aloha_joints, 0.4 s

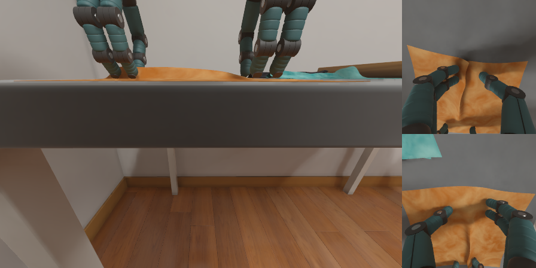R joints 141 62 -80 127 -68 86 94, 384 -74 19, -1 0 -100, -100 -1 1, 60, tips 0 -39 145, 12 39 147, -12 38 147. L joints 140 68 -81 127 -70 86 90, 401 106 19, 1 0 -100, 100 1 1, 36, tips 0 27 146, 12 -26 146, -12 -26 147. Torso joints 243. Base. Head 0 23. Camera 176 0 3, 92 0 -39, 0 -100 0
[2.445, 1.195, -1.414, 2.223, -1.213, 1.505, 1.564, 0.29, 0.000, 0.027, 0.146, 0.012, -0.026, 0.146, -0.012, -0.026, 0.147, 2.454, 1.085, -1.390, 2.210, -1.194, 1.506, 1.638, 0.48, 0.000, -0.039, 0.145, 0.012, 0.039, 0.147, -0.012, 0.038, 0.147, 0.243, 0.000, 0.000, 0.000, 0.002, 0.400]

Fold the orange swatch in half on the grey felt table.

[2.439, 1.194, -1.416, 2.226, -1.221, 1.501, 1.567, 0.29, 0.000, 0.027, 0.145, 0.012, -0.026, 0.146, -0.012, -0.026, 0.147, 2.448, 1.083, -1.393, 2.212, -1.201, 1.502, 1.640, 0.48, 0.000, -0.039, 0.145, 0.012, 0.038, 0.147, -0.012, 0.038, 0.147, 0.243, 0.000, 0.000, 0.000, 0.001, 0.400]
